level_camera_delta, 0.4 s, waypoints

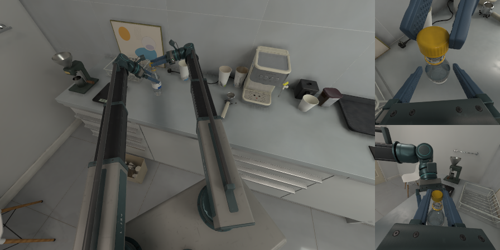R -215 514 856, -96 25 -16, -16 0 99, 30. L -221 625 858, 59 72 36, 52 0 -86, 80. Camera 758, 0 80 60, 100 0 0

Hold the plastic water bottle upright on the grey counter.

R500500500500500500470 L499499501500500500484
